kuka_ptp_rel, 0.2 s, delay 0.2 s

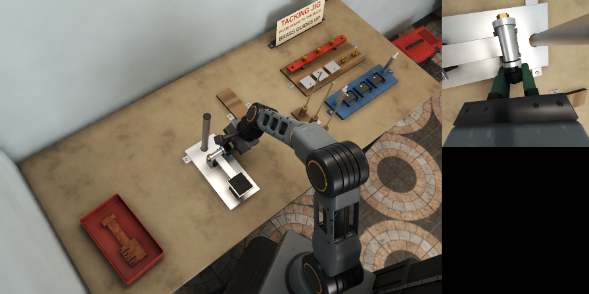R joints 40 25 109 35 44 -132, 459 -234 50, 35 23 -91, 88 -41 23, 25. Torso joints 414. Base. Camera 295 303 1088, 16 -45 -88, -88 -47 8

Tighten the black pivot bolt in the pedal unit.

PTP_REL {A1 -1.18, A2 10.50, A3 -14.90, A4 -4.20, A5 21.05, A6 9.50}
GRIP(38.0)
